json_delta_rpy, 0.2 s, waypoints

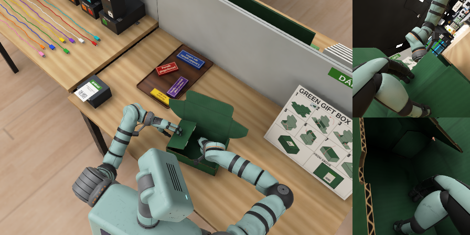R 499 16 15, 0 0 -100, 73 69 0, 49, tips 12 9 105, 17 71 105, 3 69 105. L 477 146 92, 12 -67 -74, -13 72 -68, 55, tips 13 -5 105, 18 -73 106, 3 -73 105. Base. Camera -116 -202 1356, 45 26 -85, 48 -88 -1

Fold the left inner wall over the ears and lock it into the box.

{"right": {"position": {"x": -0.8, "y": -1.6, "z": -8.8}, "rotation": {"roll": -0.1, "pitch": 0.0, "yaw": 0.2}, "grip": 0.62, "thumb": {"thumb_x": 1.0, "thumb_y": -0.3, "thumb_z": 0.3}, "index": {"index_x": 0.2, "index_y": -1.1, "index_z": 0.1}, "middle": {"middle_x": 0.0, "middle_y": 1.5, "middle_z": -0.1}}, "left": {"position": {"x": 5.0, "y": -14.4, "z": -17.7}, "rotation": {"roll": 19.9, "pitch": 3.7, "yaw": -6.3}, "grip": 0.70, "thumb": {"thumb_x": 0.1, "thumb_y": -0.1, "thumb_z": 0.3}, "index": {"index_x": 0.0, "index_y": -0.2, "index_z": 0.3}, "middle": {"middle_x": 0.0, "middle_y": -0.5, "middle_z": 0.3}}, "base": {"forward": 0.0, "left": -0.5, "turn_left": 0.0}}
